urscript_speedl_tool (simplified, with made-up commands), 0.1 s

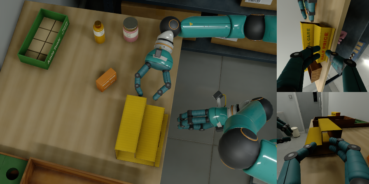R 31 1284 596, -31 21 -93, -95 -2 31, 33, tips 0 -25 145, 12 25 147, -12 24 147. L 139 1285 491, -87 49 0, 49 87 -2, 13, tips 0 15 146, 12 -15 147, -12 -14 146. Base. Camera 2180, 0 91 42, 100 0 0

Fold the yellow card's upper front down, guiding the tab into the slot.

right: speedl(in_tool([0.080, -0.031, -0.142, 0.00, 0.00, 0.00]), a=5)
right: rq_move(188)
right: set_thumb([0.000, 0.000, 0.000])
right: set_index([0.000, 0.000, 0.000])
right: set_middle([0.000, 0.000, 0.000])
left: speedl(in_tool([0.000, 0.000, 0.000, 0.00, 0.00, 0.00]), a=5)
left: rq_move(231)
left: set_thumb([0.000, 0.000, 0.000])
left: set_index([0.000, 0.000, 0.000])
left: set_middle([0.000, 0.000, 0.000])
set_base([0.000, 0.000, 0.00])
